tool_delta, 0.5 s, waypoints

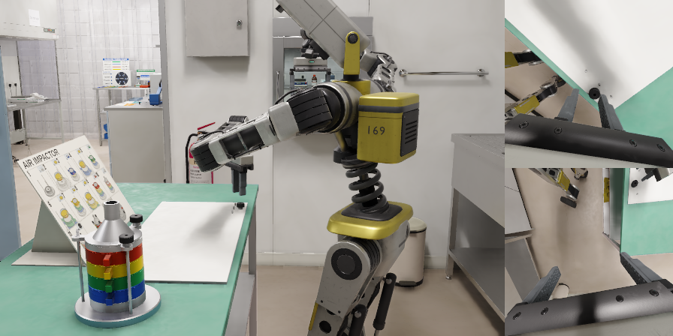R 200 124 1818, 0 100 0, -100 0 -7, 110. L -45 418 1604, 0 100 -1, -49 1 87, 37. Base. Camera 496, 0 21 98, 100 1 0

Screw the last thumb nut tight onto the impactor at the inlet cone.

R500500500 L486515513500499490500 B500500500
